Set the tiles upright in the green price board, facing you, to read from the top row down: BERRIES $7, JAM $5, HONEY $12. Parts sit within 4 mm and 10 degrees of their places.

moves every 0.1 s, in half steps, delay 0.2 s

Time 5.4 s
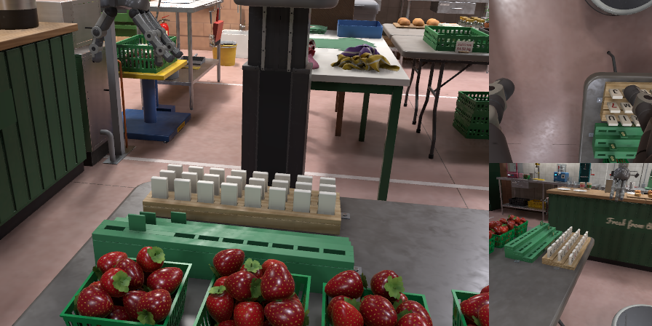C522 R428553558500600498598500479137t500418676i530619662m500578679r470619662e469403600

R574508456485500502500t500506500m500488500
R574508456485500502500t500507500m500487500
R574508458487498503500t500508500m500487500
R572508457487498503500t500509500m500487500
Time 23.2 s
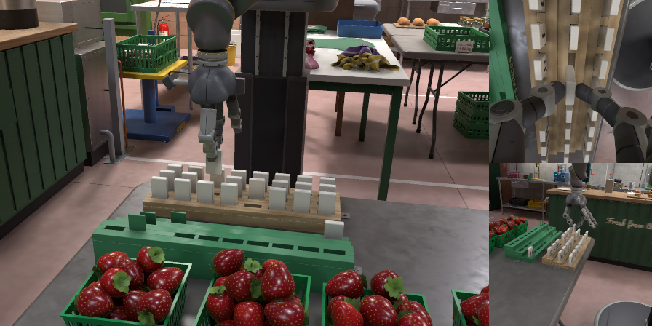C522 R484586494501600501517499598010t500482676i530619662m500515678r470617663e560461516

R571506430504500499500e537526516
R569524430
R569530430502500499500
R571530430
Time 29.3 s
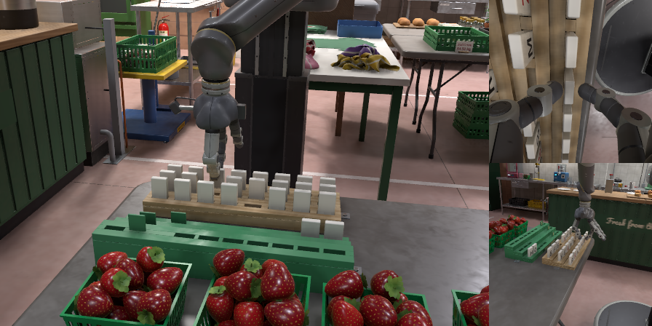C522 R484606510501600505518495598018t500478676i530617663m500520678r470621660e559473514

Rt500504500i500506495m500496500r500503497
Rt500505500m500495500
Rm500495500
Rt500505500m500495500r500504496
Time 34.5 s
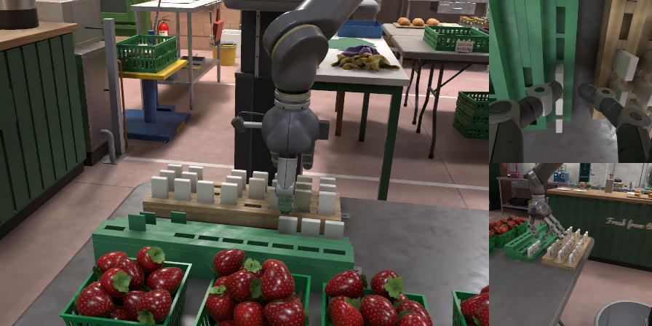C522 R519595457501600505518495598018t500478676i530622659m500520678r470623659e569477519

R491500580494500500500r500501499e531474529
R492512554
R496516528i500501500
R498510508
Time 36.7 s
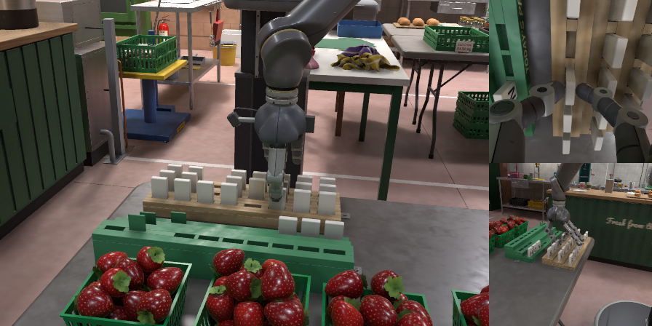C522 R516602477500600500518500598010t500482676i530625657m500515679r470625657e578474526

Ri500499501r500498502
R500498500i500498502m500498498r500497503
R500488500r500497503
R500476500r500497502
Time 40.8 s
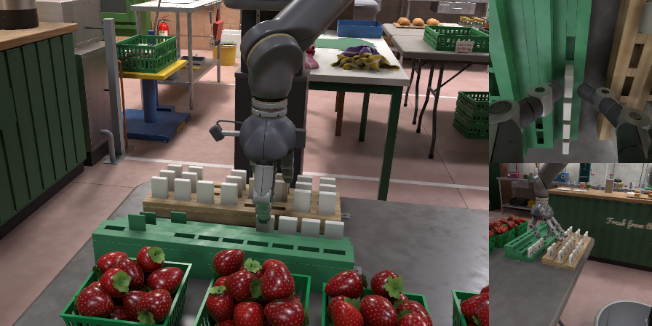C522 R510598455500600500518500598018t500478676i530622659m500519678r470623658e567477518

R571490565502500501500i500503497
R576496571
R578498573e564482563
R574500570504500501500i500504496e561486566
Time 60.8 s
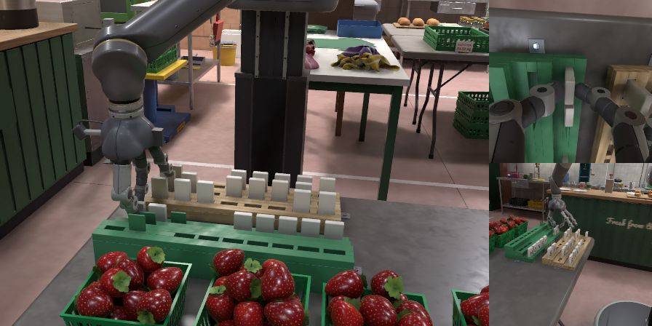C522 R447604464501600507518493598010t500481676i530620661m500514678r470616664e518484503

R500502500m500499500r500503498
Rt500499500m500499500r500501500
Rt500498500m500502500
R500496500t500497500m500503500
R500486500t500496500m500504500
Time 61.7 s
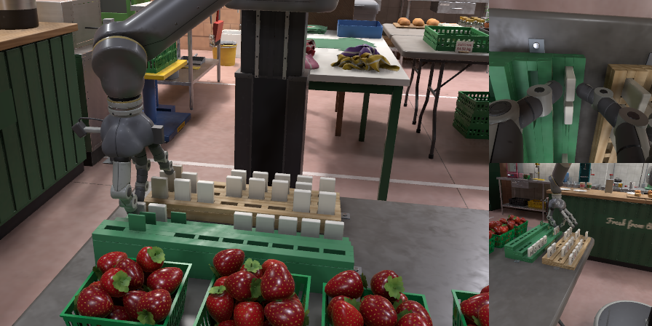C522 R447602465501600507518493598017t500478676i530620661m500518678r470616664e519482503

R522480593496500501500
R525496604496500501500i500501499r500502498
R525504604496500501500i500503497
R527508605496500501500i500503497e518468509
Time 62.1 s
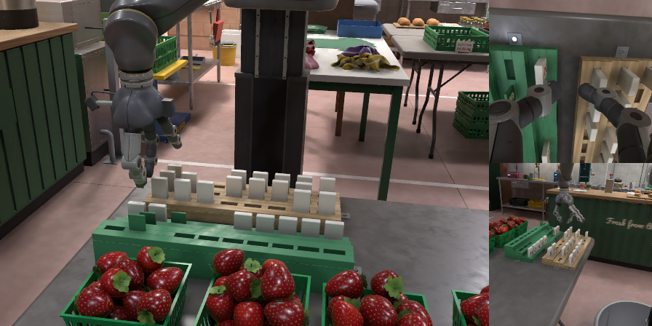C522 R451593481500600504518496598019t500477676i530620661m500520678r470624658e529467505

R525508604496500501500i500505496r500503497e512478508
R524512596496500499500e507488504
R521518582498500499500i500505496
R514522556i500504496
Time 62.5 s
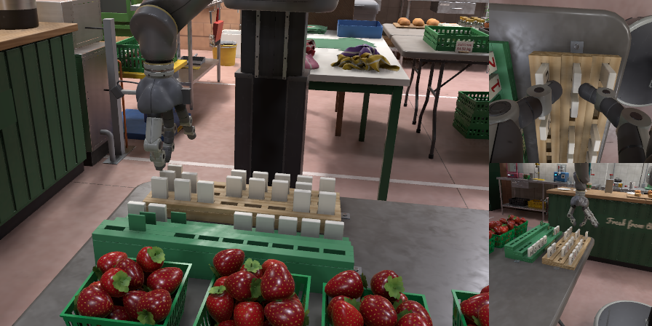C522 R457595504500600499518501598019t500477676i530621661m500520678r470622660e532461506

R506518531i500502498
R503512513
R499504502
hold
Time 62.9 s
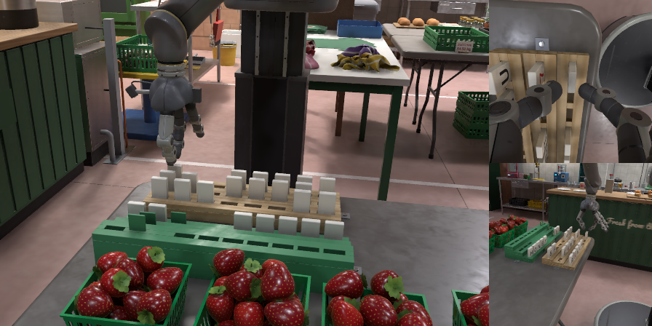C522 R460599515500600498518502598019t500477676i530625657m500520678r470622659e532463506

hold
R500512500
R500524500
R500528500
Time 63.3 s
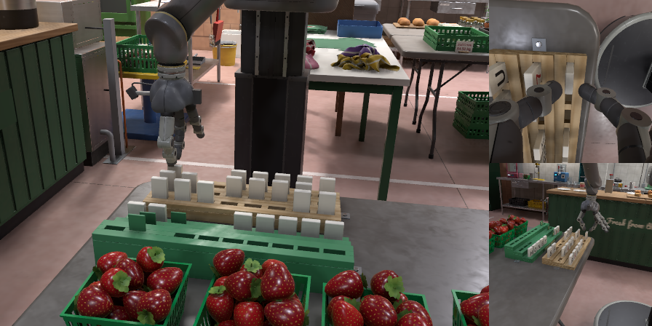C522 R460600514500600498518502598019t500477676i530625657m500520678r470622659e531464506

R500524500
R500516500
R500508500
R500504500
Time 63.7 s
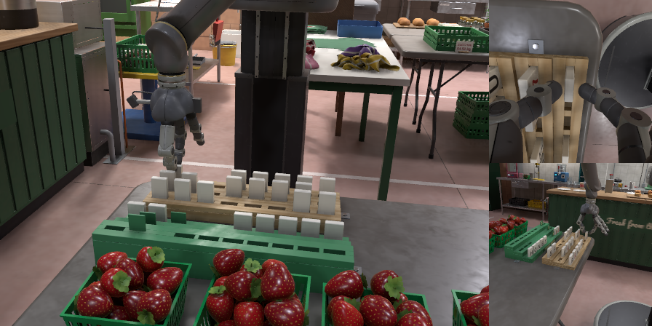C522 R460605515500600499518501598019t500477676i530625657m500520678r470622659e530468505

hold
hold
Rt500504500m500495500r500503497
Rt500505500m500494500
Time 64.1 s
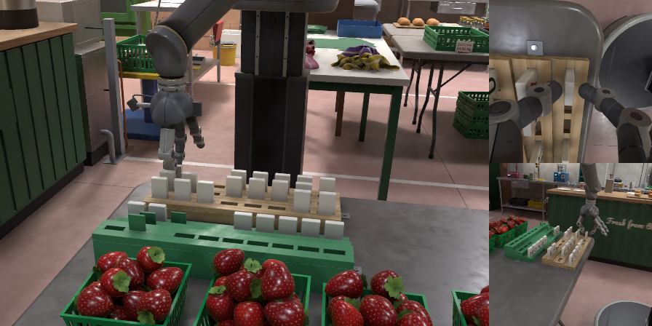C522 R460606514500600499518501598019t500477676i530625657m500520678r470622659e530469505

Rt500505500m500494500
Rt500505500m500494500r500503497
Rt500505500m500494499
Rt500502499i500498502m500495498r500502498
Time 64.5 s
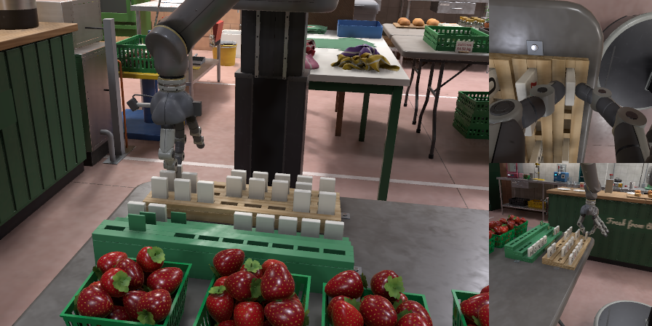C522 R460606514500600499518501598010t500482676i530625657m500515679r470621660e530469505

R500498500i500494505m500495497r500499500
R500488500t500502498i500493506r500498501
R500472500i500494505r500499501
R502446499i500493505r500501499
R508426492
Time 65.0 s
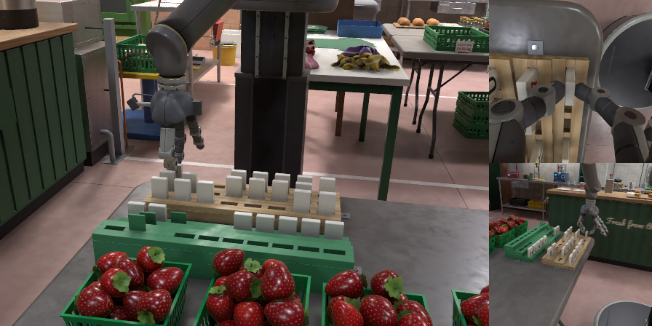C522 R460604514500600499518501598008t500482676i530619661m500514678r470615665e531466505

R525420476i500495503r500501499e539434523
R543430456500500500500i500496503r500498502e559444528
R561456438r500496503e567466529
R571482428r500497502e567486527
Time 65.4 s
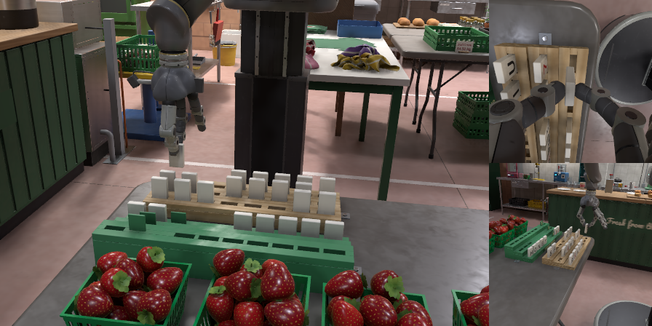C522 R462591512500600498518502598008t500482675i530613666m500514678r470617664e535455508

R574498425e566506522
R574504425r500499500
R574506425r500498501
R576506425r500497502
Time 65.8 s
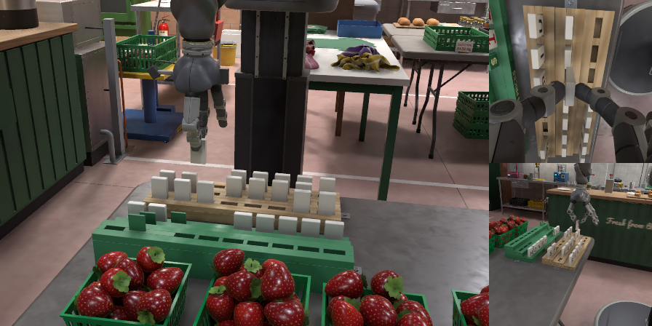C522 R479585495499600499518501598008t500482675i530611668m500514678r470613666e554452515

R576504425
R574504425
R574504425
R574504425
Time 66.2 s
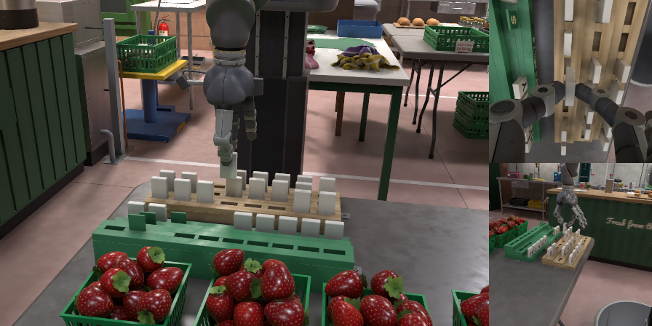C522 R493586481499600499518501598008t500482675i530610668m500514678r470611668e561454518

R574506425e526532509
R574506425e525534509
R574504425e519536505
R574504425
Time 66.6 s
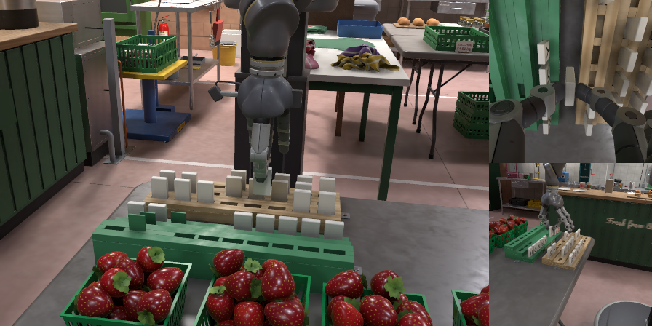C522 R512587462499600499518501598008t500482675i530610668m500514678r470610668e569462521

R574506427
R572508426
R566516433
R555526444
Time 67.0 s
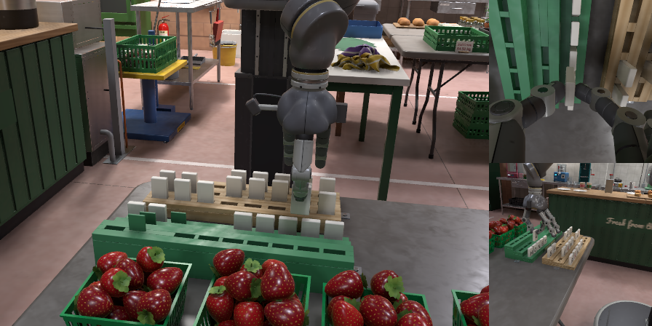C522 R527588448499600499518501598008t500482675i530610668m500514678r470610668e571469521

R531530469
R509526490
R498516499
hold
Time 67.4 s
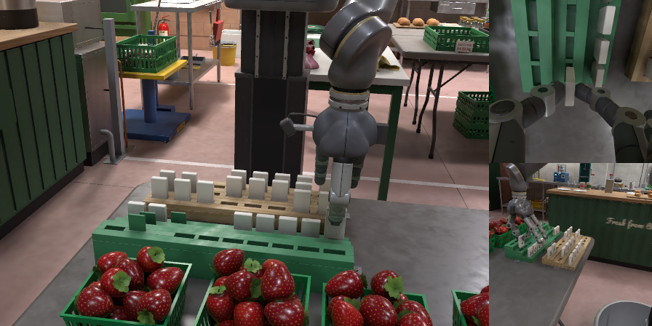C522 R538593436499600499518501598008t500482675i530610668m500514678r470610668e569478519

hold
hold
R499502502
R498508499
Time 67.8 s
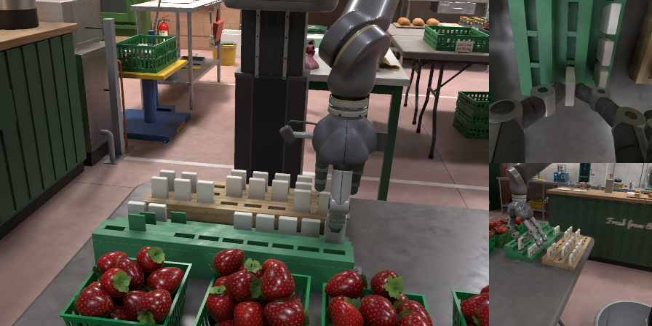C522 R538595436500600499518501598008t500482675i530610668m500514678r470610668e568479519

R498514499
R498516499
R499516502
R499514502
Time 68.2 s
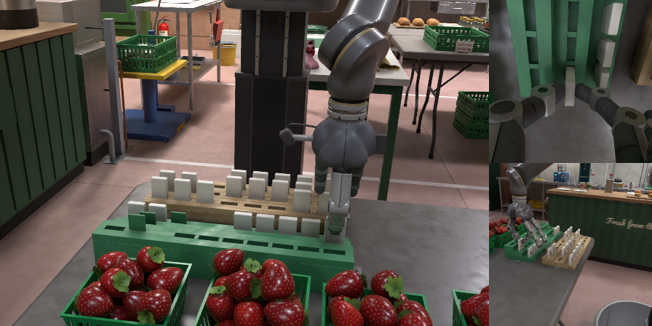C522 R538597436500600499518501598008t500482675i530610668m500514678r470610668e568480519

hold
hold
hold
R500500500m500497499
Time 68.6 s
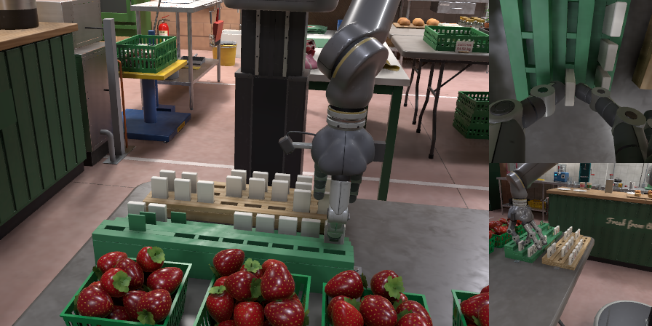C522 R538600436500600499518502598008t500482675i530610668m500514678r470610668e567482518

R500502500t500501500m500499500
R500500500t500499500m500501500
R500496500t500497500m500502500
R500486500t500496500m500503500
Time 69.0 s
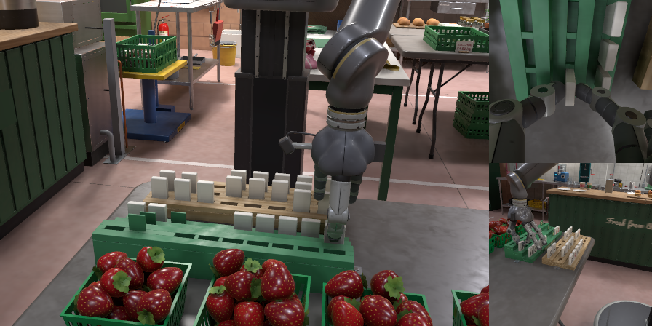C522 R538600436500600498518502598009t500482675i530610668m500515678r470610668e567482518

R499474502
R497458510t500499500i500505496m500504500r500505496e517472513
R494450523t500499500i500509493r500510493
R488460551i500511492r500511492
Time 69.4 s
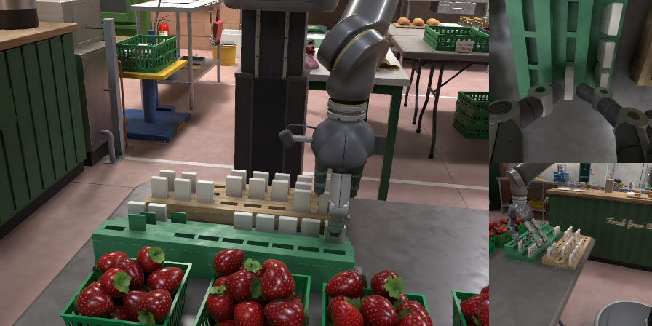C522 R538596436500600498518502598015t500479676i530611668m500517678r470610668e568480519

R480480580i500509493r500509493
R476500597i500506495
R475508601r500503497
R475512601i500504496e526468528
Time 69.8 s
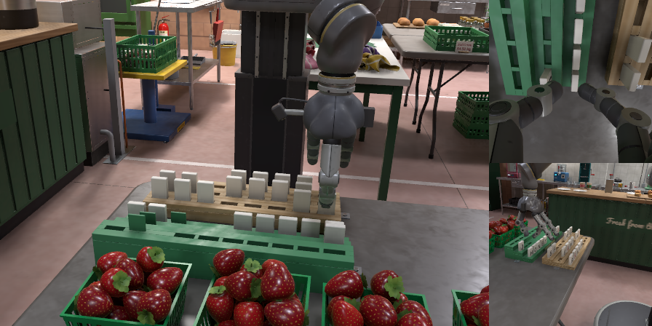C522 R534589452500600498518502598018t500478676i530622660m500520678r470623659e576467526

R475514601e522476525
R475514601r500501499e517478521
R475514601e515478521
R475512601i500503497e512480518
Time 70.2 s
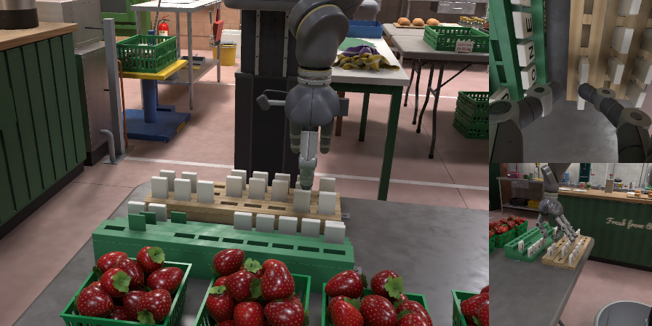C522 R528592475500600498518502598019t500478676i530622660m500520678r470624657e581460532

R475514599e507486512
R476518589e506494508
R481522578e505506504
R486522552
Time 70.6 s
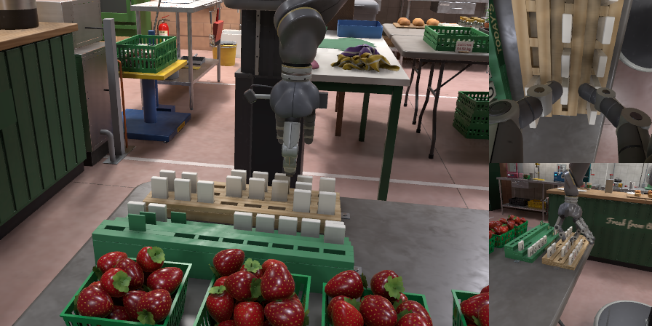C522 R523595496500600498518502598019t500478676i530621660m500520678r470624657e583457535

R493520527i500503497
R497512510
R499504502
Ri500503497
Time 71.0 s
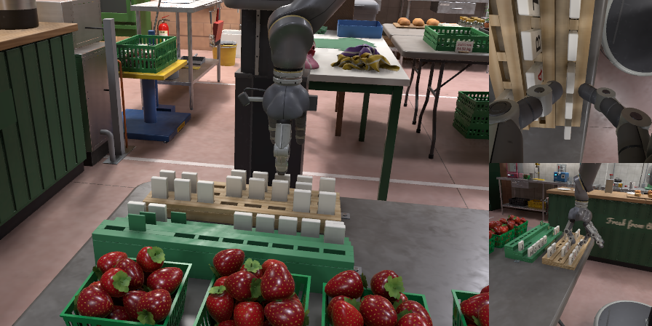C522 R521599503500600498518502598019t500478676i530620661m500520678r470624657e584459534

hold
R500502500i500503497
R500512500i500503497
R502524501i500503497
R500528500i500503497
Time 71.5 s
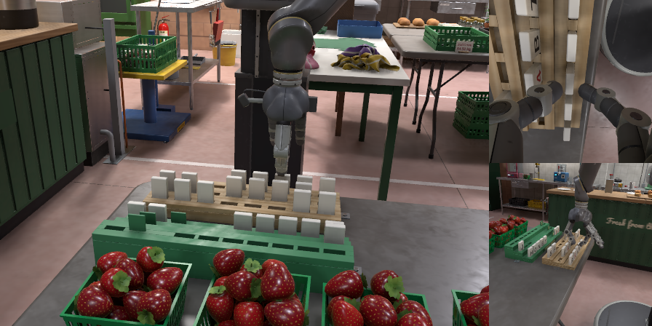C522 R521600503500600498518502598019t500478676i530618662m500520678r470624657e584460534

R500522500i500503497
R500514500i500504496
R499510502
Ri500506495
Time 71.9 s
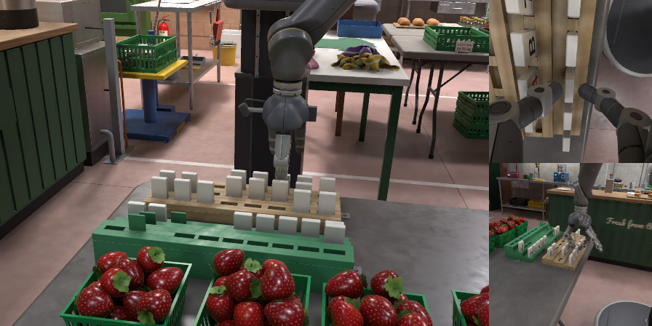C522 R521605503500600498518502598019t500478676i530616665m500520678r470624657e584464533

hold
hold
Rt500504500i500508493m500494500
Ri500507494
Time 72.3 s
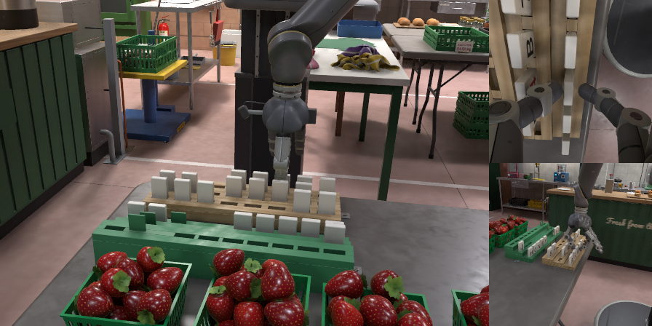C522 R521606504500600498518502598019t500478676i530618663m500520678r470624657e584465533

Rt500504500
Rt500504500m500494499
Rt500501500m500497499
Rt500502499i500499501m500495498r500498502
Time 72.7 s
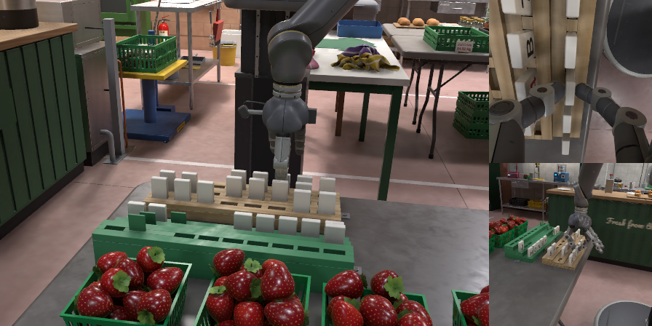C522 R521606504500600498518502598010t500482676i530624657m500515679r470624657e584465533

R500494500i500496503r500494505
R500480500t500503499i500495505m500495498r500493506
R499458498i500495504r500492506
R500432494i500493505r500493505e503442519
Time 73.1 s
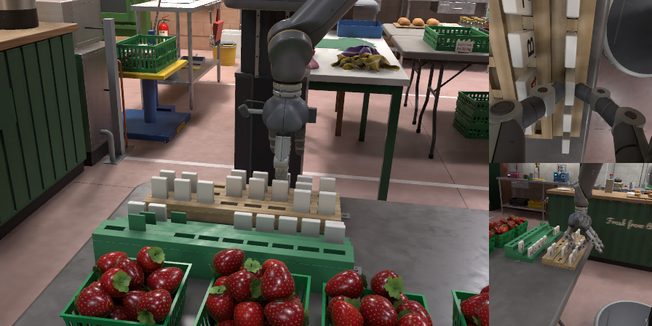C522 R521605504500600498518502598009t500482676i530622660m500514678r470621660e584465533

R503418474i500494505r500494504e497436520
R506422448i500494504r500496503e489446511
R508442419i500495503r500497502
R508472401i500498501
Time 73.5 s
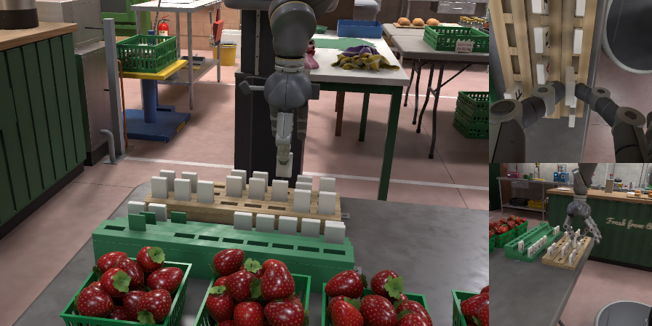C522 R522588498500600498518502598008t500482676i530614665m500514678r470613666e583451537

R511492393i500499501
R509502391
R509506391
R511506391e478550465
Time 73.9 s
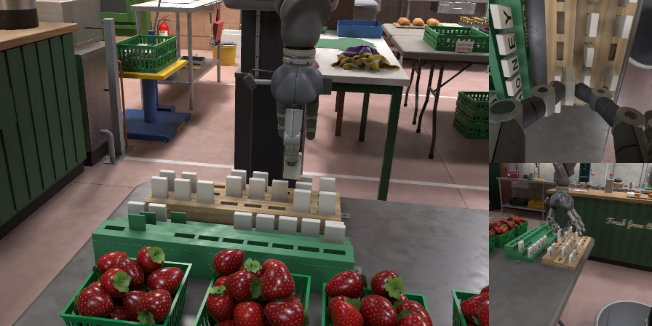C522 R524584478500600499518501598008t500482676i530612667m500514678r470611668e580452533

R511506391
R511508391
R510518401
R509532415
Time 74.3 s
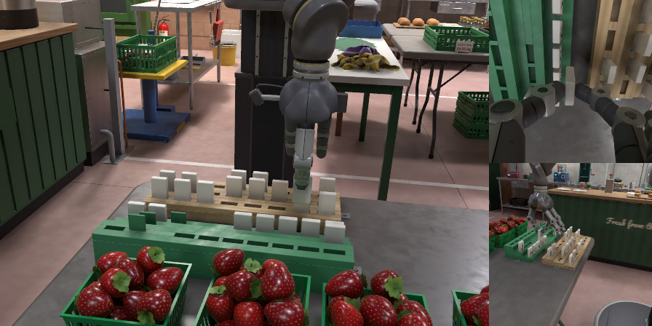C522 R526586451499600500518501598008t500482676i530611668m500514678r470611668e572466523

R506540441
R503536474
R502524494
R502510501
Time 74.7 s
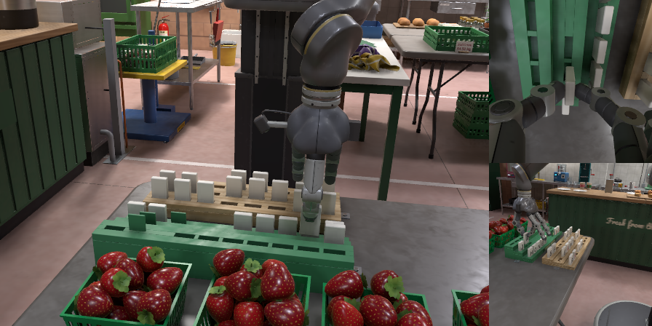C522 R528594438499600500518500598008t500482676i530611668m500514678r470611668e565477517

hold
hold
hold
R500504500
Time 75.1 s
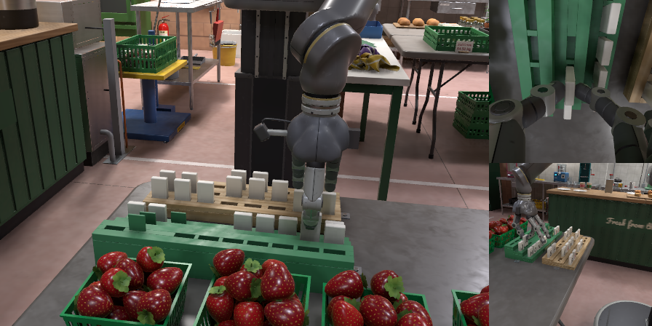C522 R528595438500600499518502598008t500482676i530611668m500514678r470611668e565477517

R500510500
R498514501
R498516499
R500514500
R500512500
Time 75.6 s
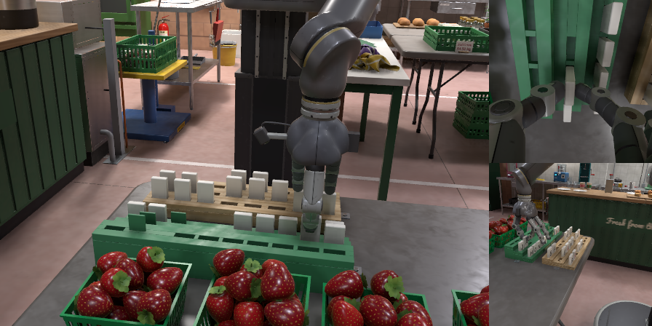C522 R528597438500600499518501598008t500482676i530611668m500514678r470611668e565478516

hold
hold
hold
R500502500t500502499m500498499
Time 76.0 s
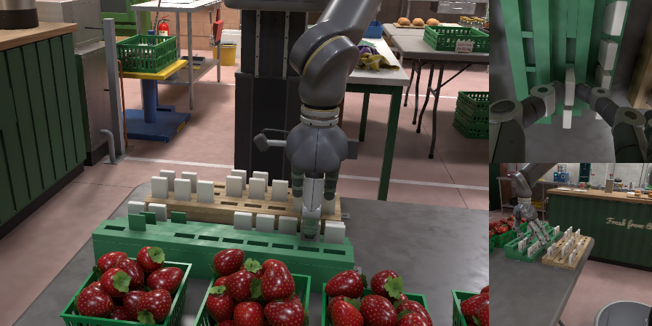C522 R528600438500600499518502598008t500482676i530611668m500514678r470611668e564480516

Rt500499500m500499500
Rt500498500m500502500
R499496502t500497500m500503500
R499486502t500496500m500504500
R498474501t500497500i500502499m500504500r500502499
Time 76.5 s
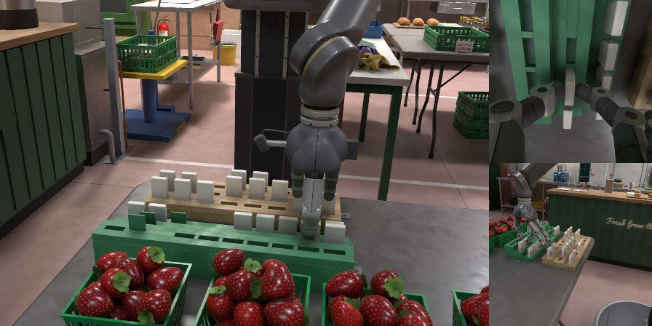C522 R528600438500600498518502598010t500481676i530611668m500515678r470611668e564480516

R492462508t500499500i500507495m500503500r500508495
R480456519i500510492r500510493e512464509
R459468543i500509493r500509493e510462509
R441488565i500507494r500506495e504460507
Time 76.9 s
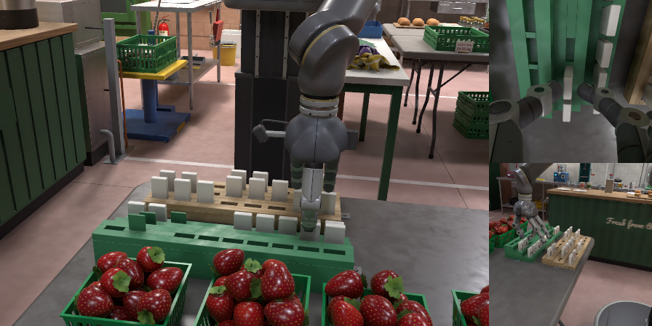C522 R526593439500600498518502598018t500478676i530615665m500519678r470616664e566474517

R428500576i500504496r500505496e494464500
R425502577i500503497e486468496
R425504577e485472496
R427506578r500502498e479476492
